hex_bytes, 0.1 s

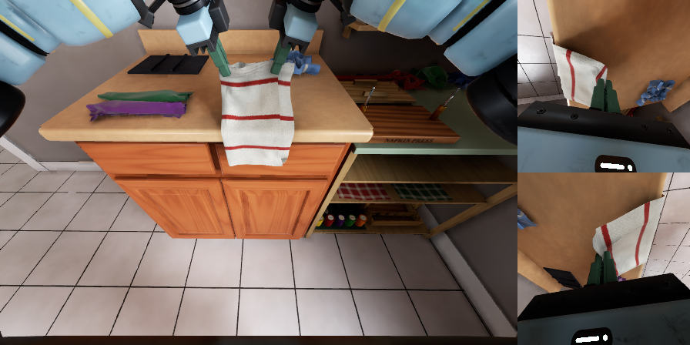R 40 137 447, -27 91 32, 4 34 -94, 2. L -77 139 438, 25 91 33, 5 -35 93, 2. Base. Head 0 49. Camera 1157, 0 75 66, 100 0 0

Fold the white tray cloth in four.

8037A9822800800800FD880F85981C7EF7FF806FEC800800800800800
